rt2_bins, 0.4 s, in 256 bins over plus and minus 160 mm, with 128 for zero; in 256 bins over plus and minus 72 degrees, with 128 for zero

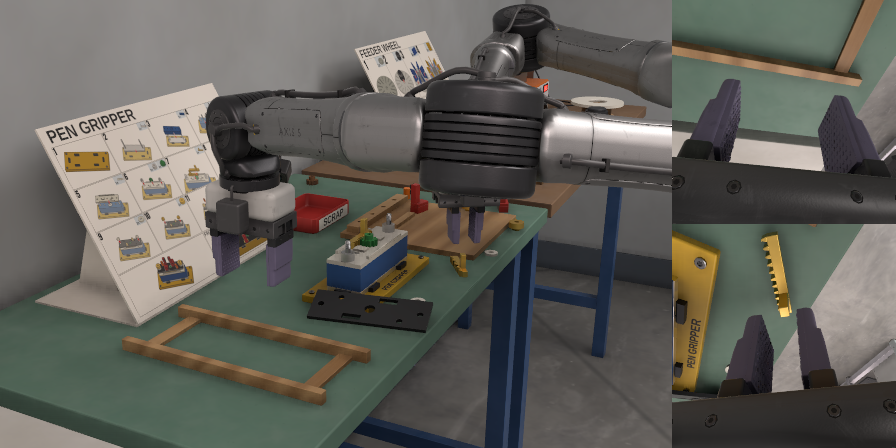R 403 -176 69, 0 0 -100, -96 -28 0, 22. L 645 189 138, 0 0 -100, -95 31 0, 62. Base. Camera 379 1118 518, 16 -93 -32, -99 -17 0

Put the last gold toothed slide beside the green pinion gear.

0 128 128 117 128 128 127 195 128 128 128 128 128 128 88 128 128 128
